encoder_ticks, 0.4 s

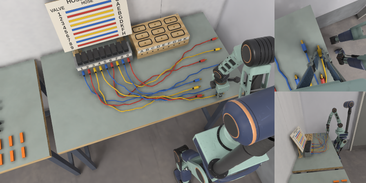R joints 4 20 -6 144 -31 18 117, 303 -104 23, -2 -20 -98, -99 11 0, 15. Torso joints 381. Base. Camera -152 506 1295, 44 -12 -89, -33 -95 -3
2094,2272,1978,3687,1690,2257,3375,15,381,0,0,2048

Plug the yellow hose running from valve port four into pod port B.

2105,2223,2023,3674,1730,2323,3323,0,381,0,0,2048
